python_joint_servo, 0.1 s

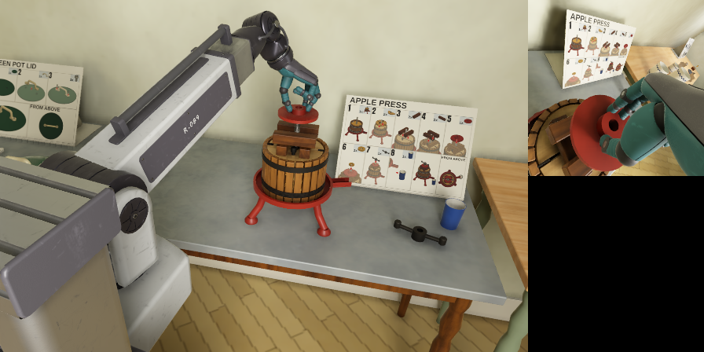R joints 9 107 54 -25 -80 40, 632 -158 353, -2 -1 -100, 63 -78 0, 31, tips 15 25 122, 25 70 123, 5 71 122, -8 29 65, -17 31 57. Torso joints 635. Base. Camera -342 -429 771, 79 29 -53, 36 -93 3
arm.servo_j([0.156, 1.870, 0.054, -0.434, -1.390, 0.697])
arm.gripper.move(0.031)
arm.move_thumb(0.015, 0.025, 0.122)
arm.move_index(0.025, 0.070, 0.123)
arm.move_middle(0.005, 0.071, 0.122)
arm.move_ring(-0.008, 0.029, 0.065)
arm.move_little(-0.017, 0.031, 0.057)
torso.move(0.635)
base.move(0.000, 0.000, 0.000)

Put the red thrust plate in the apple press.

arm.servo_j([0.156, 1.848, 0.050, -0.436, -1.369, 0.707])
arm.gripper.move(0.016)
arm.move_thumb(0.019, 0.053, 0.110)
arm.move_index(0.022, 0.051, 0.118)
arm.move_middle(0.005, 0.060, 0.118)
arm.move_ring(-0.008, 0.029, 0.064)
arm.move_little(-0.016, 0.031, 0.057)
